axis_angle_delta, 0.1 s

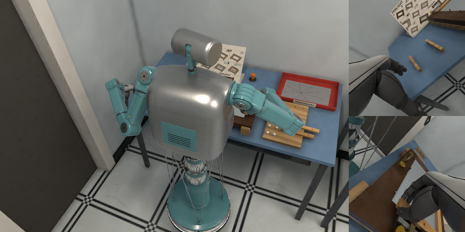R 362 -202 104, 11 1 -99, 3 100 2, 19, tips 14 29 124, 20 62 125, 4 63 125. L 151 490 195, 0 0 -100, -100 0 0, 96, tips 15 12 123, 21 -106 124, 4 -106 125. Base. Camera -910 -423 1401, 60 35 -72, 41 -91 -9

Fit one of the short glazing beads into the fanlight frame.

right position: 0.0 0.1 -0.1; rotation: 0.48 -0.82 -0.32 1.6; gripper: 0.4; thumb: 0.3 2.0 -0.6; index: 0.0 -1.3 -0.4; middle: 0.0 -0.6 -0.3
left position: 0.0 0.0 0.0
base: 0.0 0.0 0.0
